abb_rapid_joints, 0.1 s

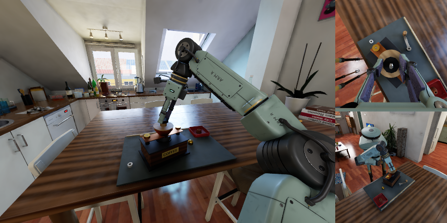R joints 42 120 -56 80 -49 105 -27, 656 132 185, 1 36 -93, 100 -4 0, 41. Torso joints 600. Base. Head 13 19. Camera 246 20 352, 92 21 -32, 22 -97 0
MoveAbsJ [42.1,120.3,-56.1,79.9,-48.8,105.5,-26.5], vmax, fine, tool0;
g_MoveTo 40.6;
Set_torso [599.9];
Set_base [0.0,0.0,0.0];
Set_head [12.9,18.9];

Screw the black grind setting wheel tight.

MoveAbsJ [45.0,120.6,-52.4,87.1,-56.0,102.0,2.6], vmax, fine, tool0;
g_MoveTo 37.1;
Set_torso [598.9];
Set_base [0.0,0.1,0.0];
